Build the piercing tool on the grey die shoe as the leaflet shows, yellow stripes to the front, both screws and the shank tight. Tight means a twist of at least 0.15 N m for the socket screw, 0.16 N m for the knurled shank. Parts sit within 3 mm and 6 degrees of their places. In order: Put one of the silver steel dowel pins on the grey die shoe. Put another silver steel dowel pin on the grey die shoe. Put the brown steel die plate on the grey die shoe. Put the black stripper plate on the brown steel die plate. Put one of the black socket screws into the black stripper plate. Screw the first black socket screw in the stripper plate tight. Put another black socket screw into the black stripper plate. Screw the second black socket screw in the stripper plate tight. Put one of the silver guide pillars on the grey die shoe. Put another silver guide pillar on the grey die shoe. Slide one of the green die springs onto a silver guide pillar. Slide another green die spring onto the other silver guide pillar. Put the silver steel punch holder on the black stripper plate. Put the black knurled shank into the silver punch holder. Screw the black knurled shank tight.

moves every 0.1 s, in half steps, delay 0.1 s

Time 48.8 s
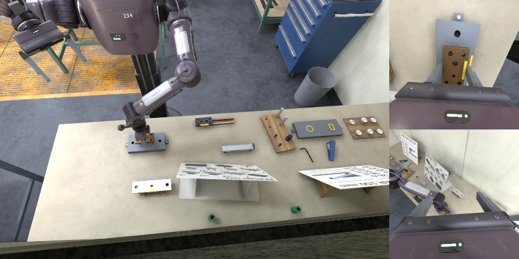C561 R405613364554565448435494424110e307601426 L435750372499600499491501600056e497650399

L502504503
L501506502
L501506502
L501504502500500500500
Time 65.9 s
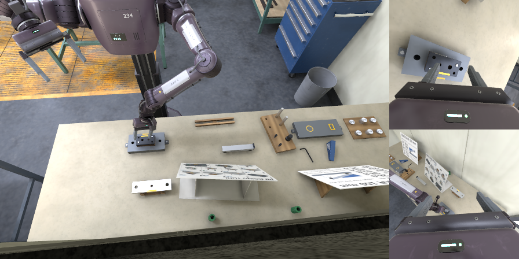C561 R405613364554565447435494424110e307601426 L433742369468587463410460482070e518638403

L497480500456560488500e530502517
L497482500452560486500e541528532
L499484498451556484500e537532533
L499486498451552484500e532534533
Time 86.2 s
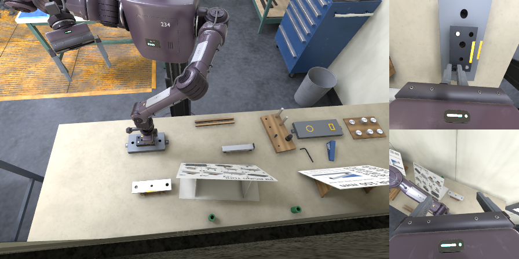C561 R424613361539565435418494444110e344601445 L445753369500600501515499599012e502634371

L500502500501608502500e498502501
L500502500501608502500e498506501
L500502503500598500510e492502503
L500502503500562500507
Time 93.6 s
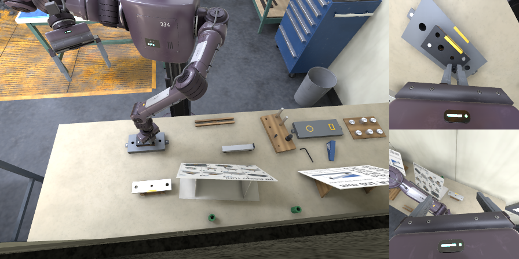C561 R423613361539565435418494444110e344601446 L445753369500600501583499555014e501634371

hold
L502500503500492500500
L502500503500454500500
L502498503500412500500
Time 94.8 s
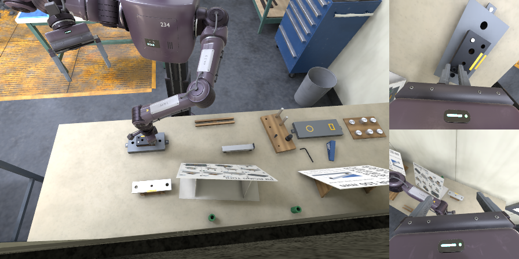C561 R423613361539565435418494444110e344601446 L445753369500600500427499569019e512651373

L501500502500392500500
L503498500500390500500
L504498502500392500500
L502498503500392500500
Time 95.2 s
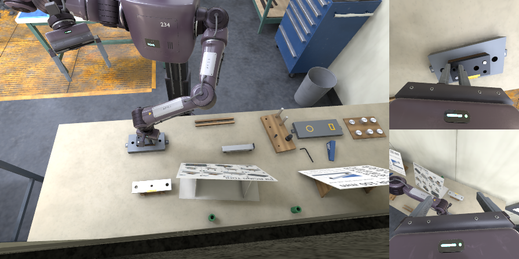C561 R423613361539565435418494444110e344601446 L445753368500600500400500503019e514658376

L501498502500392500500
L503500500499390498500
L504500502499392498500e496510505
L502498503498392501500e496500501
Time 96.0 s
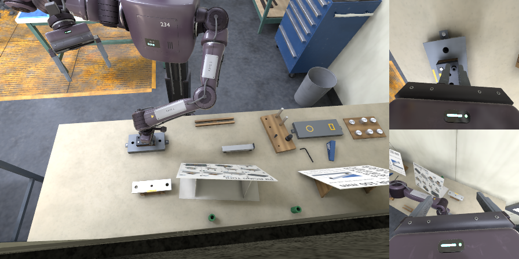C561 R423613361539565435418494444110e344601446 L445753369501600499506499400019e515663378

L502498503500392500500e496494498
L504498502500390500500e494498499
L501498502500390500500e498500501
L501498502500400500500
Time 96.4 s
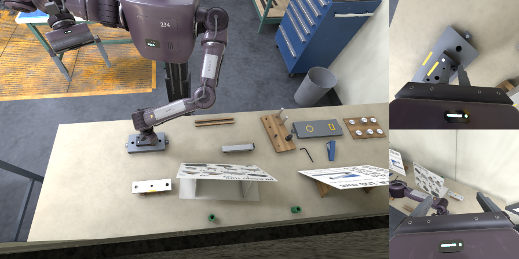C561 R423613361539565435418494444110e344601446 L445753369501600500578499438019e514663378

L503498500500438500500
L504500502500478500500
hold
L502498503498500501481
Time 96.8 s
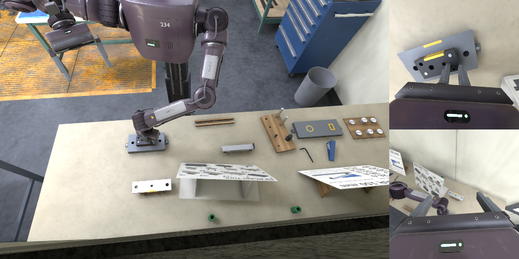C561 R423613361539565435418494444110e344601446 L445753368501600500596499472019e515665379

hold
hold
hold
hold
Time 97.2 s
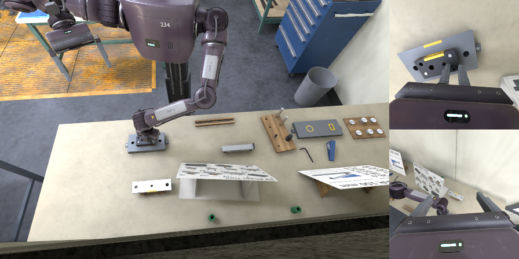C561 R423613361539565435418494444110e344601446 L445753369501600500596499472012e515665379

hold
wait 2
L501498502500546500500
L501498502500592500500e489472486
L501498502500608500500
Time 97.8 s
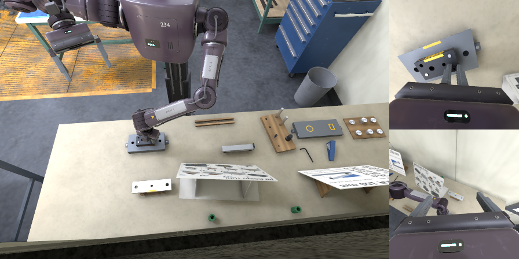C561 R423613361539565435418494444110e344601446 L445753369501600500586499450012e515662378

L501498502500610500500
L501498502500610500500
L501498502500608500500
L501498502500608500500e485466486
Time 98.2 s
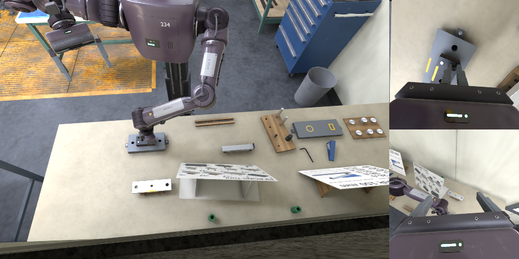C561 R423613361539565435418494444110e344601446 L445753369500600500520500402012e513656375

L501498502500608500500
L501498502500608500500
L501498502500608500500
L501498502500610500500e481460491
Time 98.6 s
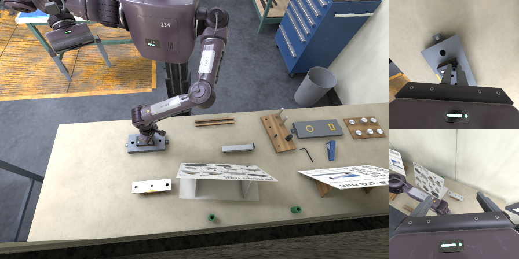C561 R423613361539565435418494444110e344601446 L445753369500600500442500419012e510649372

L501498502500610500500
L501498502500608500500
L501498502498608501500
L501498502498608501500
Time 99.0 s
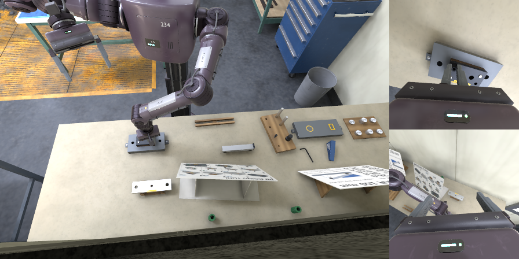C561 R423613361539565435418494444110e344601446 L445753369500600500401500489012e506641371

L501498502500608500500e468462501
L501498502500610500500e477470502
L501498502500610500500e487486502
L501498502500608500500e498498501
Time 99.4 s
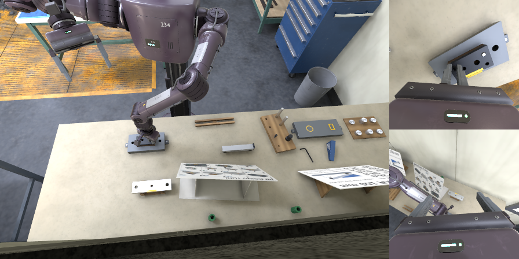C561 R423613361539565435418494444110e344601446 L445753369500600500425500566012e502635371

L501498502501608502500e500504500
L501498502501610502500e496500501
L501498502500610500500e494502502
L501498502500608500500e501504502
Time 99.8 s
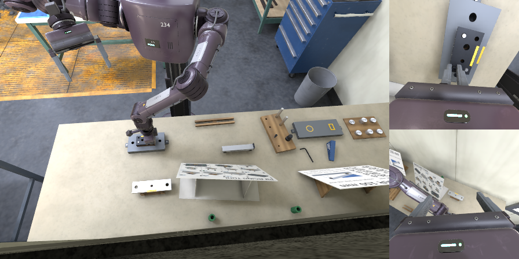C561 R424613361539565435418494444110e344601446 L445753369500600501499499600012e501634371

L501498502500608500500e498506501
L503498500500608500500e498500501
L503498500501602502510e496496501
L503498500500564500507
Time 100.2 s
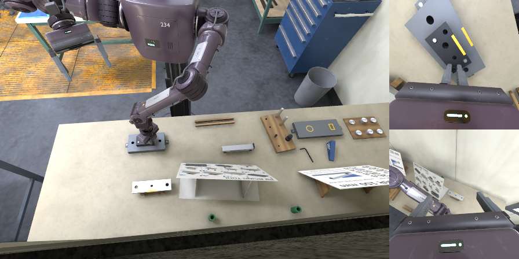C561 R423613361539565435418494444110e344601446 L445753369500600500572499569012e501634371

L503498500500522500500
hold
L502500503500492500500
L502500503500452500500
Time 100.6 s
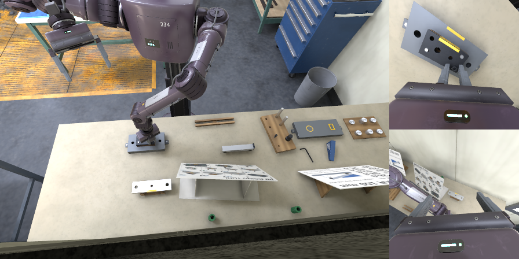C561 R423613361539565435418494444110e344601446 L445753368500600501584499555020e501634371

L504498502500412500500
L503498500498394501500
L502500503498392501500
L502500503500392500500
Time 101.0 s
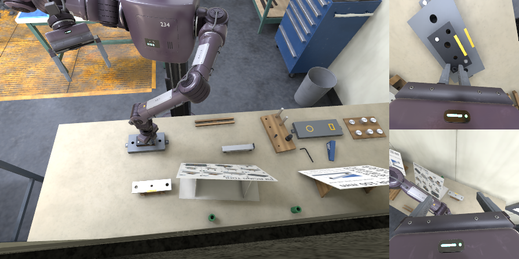C561 R423613361539565435418494444110e344601445 L445753369500600500533500594019e506641371

L501498502500390500500
L501498502500392500500
L504498502500392500500
L504500502500392500500
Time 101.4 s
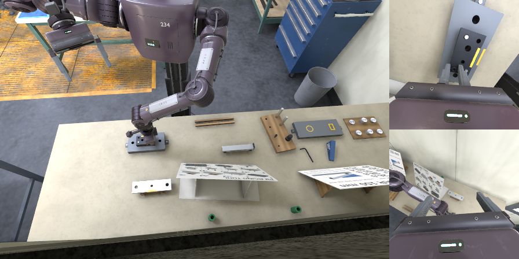C561 R423613361539565435418494444110e344601446 L445753369500600501452499588019e511649373

L503500500500392500500
L501498502500392500500
L502498503497390500500
L502498503499390498500
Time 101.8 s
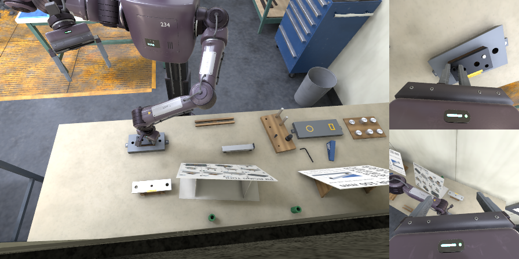C561 R423613361539565435418494444110e344601446 L445753368500600500403499524019e514657375

L502498503500392500500
L501500502498392501500
L503500500498392501500
L503498500500392500500e496510505
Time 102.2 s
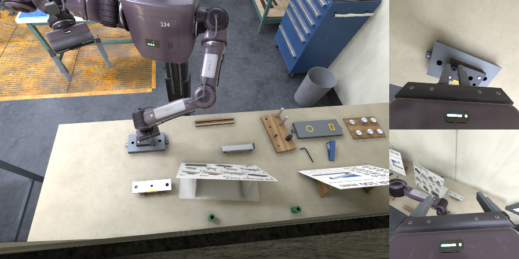C561 R423613361539565435418494444110e344601446 L445753369500600499417499444019e515663378

L501498502500390500500e493500500
L501498502500390500500e493498500
L502498503500392500500e496494498
L502498503500392500500e494498499
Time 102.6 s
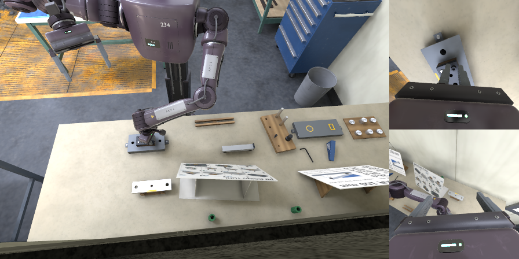C561 R423613361539565435418494444110e344601446 L445753368500600500486500401019e515663378

L501498502500390500500e496500501
L504498502500390500500e496494498
L504498502500392500500e497496500
L501498502500392500500e496500501
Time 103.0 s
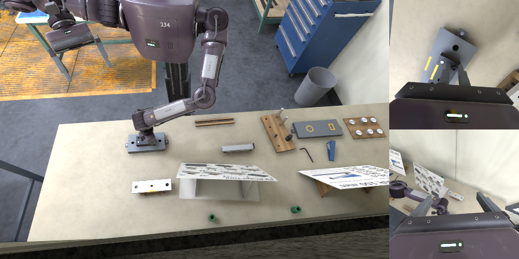C561 R423613361539565435418494444110e344601446 L445753369501600500563499423019e515663378

L502498503500398500500
L501498502498436501500
L504500502500478500500
hold
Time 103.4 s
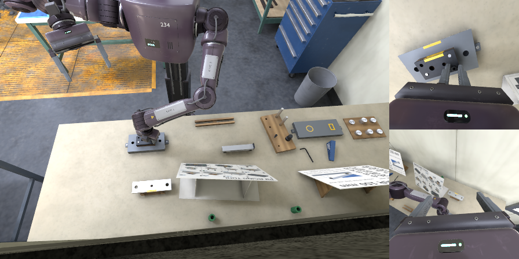C561 R423613361539565435418494444110e344601446 L445753369501600500596499472019e515665379

L501498502500500500481
hold
hold
hold
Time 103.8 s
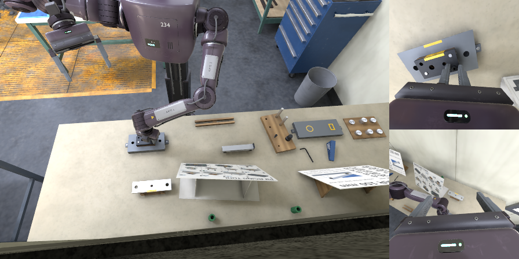C561 R423613361539565435418494444110e344601446 L445753369501600500596499472018e515665379

hold
hold
hold
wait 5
L501498504500546500500
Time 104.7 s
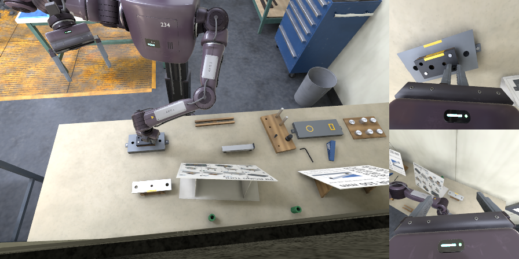C561 R423613361539565435418494444110e344601446 L445753369501600500596499472012e515665379

L500498503500594500500e494472485
L500498503501608502500
L501498502500608500500
L501498502500610500500
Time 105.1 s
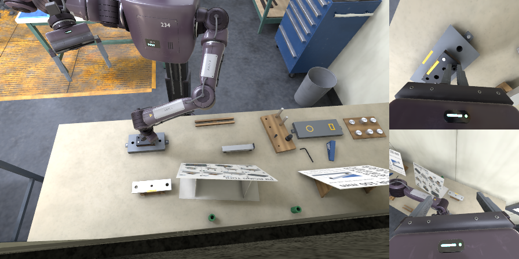C561 R423613361539565435418494444110e344601446 L445753369501600500540499409012e513659376

L501498502500610500500e488466487
L501498502500608500500
L501498502500608500500
L501498502500610500500
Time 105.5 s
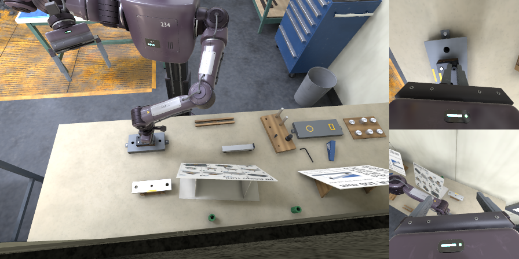C561 R423613361539565435418494444110e344601446 L445753369501600500469500405012e511652374

L501498502500608500500e486464491
L501498502501608502500
L501498502501610502500
L501498502498608501500
